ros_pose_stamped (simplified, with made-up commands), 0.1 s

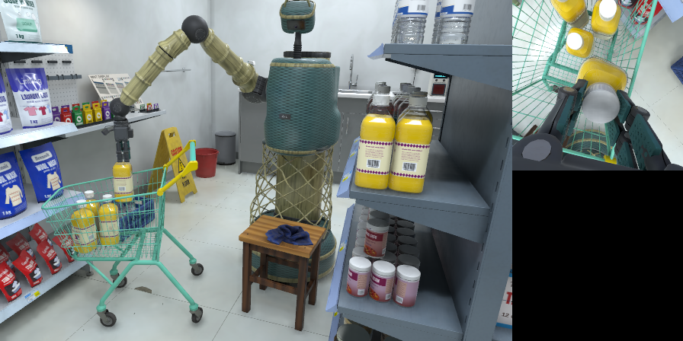R 681 -621 742, 0 0 -100, -81 -58 0, 40. Base. Camera 1943 591 1195, -88 -37 -29, -40 92 2
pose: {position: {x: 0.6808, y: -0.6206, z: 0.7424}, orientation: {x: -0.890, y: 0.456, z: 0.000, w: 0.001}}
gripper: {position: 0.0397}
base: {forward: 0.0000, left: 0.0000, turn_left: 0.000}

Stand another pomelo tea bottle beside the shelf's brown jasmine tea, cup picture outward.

pose: {position: {x: 0.6820, y: -0.6193, z: 0.8009}, orientation: {x: -0.890, y: 0.456, z: -0.002, w: 0.000}}
gripper: {position: 0.0000}
